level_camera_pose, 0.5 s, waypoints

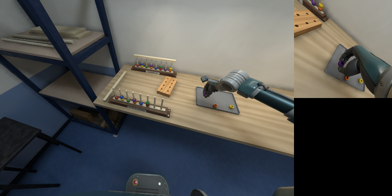R 371 455 421, 1 100 1, 28 -1 96, 15, tips 15 32 124, 24 63 125, 6 61 125, -9 40 60, -21 40 54. Base. Camera 1423, 0 76 65, 100 0 0
R593614355501600501528499596015t500500500i500500500m500500500r500500500l500500500 B500500500

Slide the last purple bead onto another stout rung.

R567597351500600500528499596000t500514496i499493498m499493497r499501497l500502497 B500501500
